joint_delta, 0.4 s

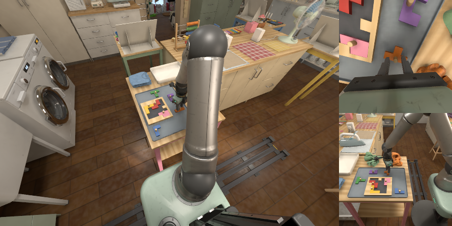R joints 24 31 3 115 -3 34 -41, 469 -167 35, 0 0 -100, 38 -92 0, 32. Torso joints 460. Camera 1 120 683, 55 -25 -80, -41 -91 0

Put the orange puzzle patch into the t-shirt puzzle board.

R500506499501499492500500
